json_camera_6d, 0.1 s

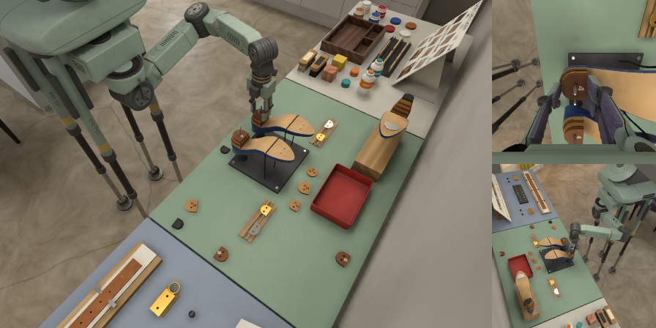R 50 -190 1099, 0 58 82, 81 48 -34, 45. Base. Camera 1732, 0 -58 -82
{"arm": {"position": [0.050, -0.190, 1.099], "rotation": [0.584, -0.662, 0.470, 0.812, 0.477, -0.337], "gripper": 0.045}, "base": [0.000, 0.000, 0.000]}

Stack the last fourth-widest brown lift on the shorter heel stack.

{"arm": {"position": [0.050, -0.190, 1.099], "rotation": [0.585, -0.662, 0.469, 0.811, 0.478, -0.337], "gripper": 0.058}, "base": [0.000, 0.000, 0.000]}
